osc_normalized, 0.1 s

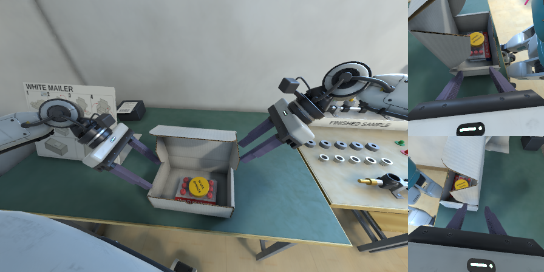R 451 8 151, -14 56 -82, 97 23 -1, 53. L 321 266 85, 14 -57 -81, -96 -26 2, 80. Base. Head 20 42. Camera 148 28 462, 70 25 -67, 34 -94 0

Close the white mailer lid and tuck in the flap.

[-0.032, 0.055, -0.005, 0.008, -0.014, -0.013, 0.33, 0.000, 0.000, 0.000, 0.000, 0.000, 0.000, -0.25, 0.000, 0.000, 0.000, 0.000, 0.000]
